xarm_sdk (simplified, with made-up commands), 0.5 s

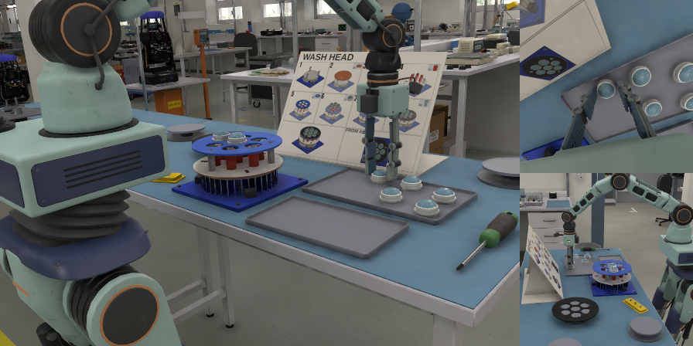R 599 -172 37, -1 0 -100, -18 -98 0, 48. Base. Camera -334 -738 371, 67 68 -30, 70 -71 -6
arm.set_servo_cartesian([599.3, -172.3, 36.9, 179.9, 0.3, -10.1])
arm.set_gripper_position(293)
base.move(0.0, 0.0, 0.0)

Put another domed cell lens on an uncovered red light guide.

arm.set_servo_cartesian([599.3, -172.3, 36.9, 180.1, -0.2, -10.1])
arm.set_gripper_position(188)
